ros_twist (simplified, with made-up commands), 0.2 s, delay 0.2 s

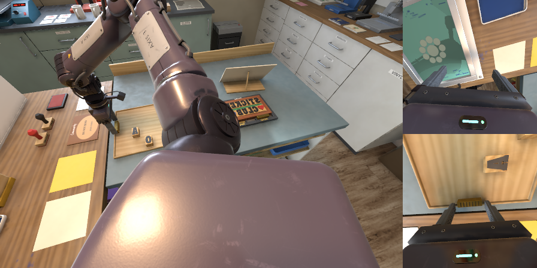R 480 -484 893, 0 0 -100, -38 92 0, 70. L 507 70 1037, 0 0 -100, 0 -100 0, 110. Base. Head -85 53. Camera 63 -76 1424, 5 -59 -80, -100 -9 0

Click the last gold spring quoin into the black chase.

right_twist: {linear: {x: 0.000, y: 0.000, z: 0.000}, angular: {x: 0.00, y: 0.00, z: 0.00}}
right_gripper: {position: 0.047}
left_twist: {linear: {x: 0.000, y: 0.000, z: 0.000}, angular: {x: 0.00, y: 0.00, z: 0.00}}
left_gripper: {position: 0.110}
cmd_vel: {linear: {x: 0.000, y: 0.000}, angular: {z: 0.00}}
head: {pan: 0.00, tilt: 0.00}
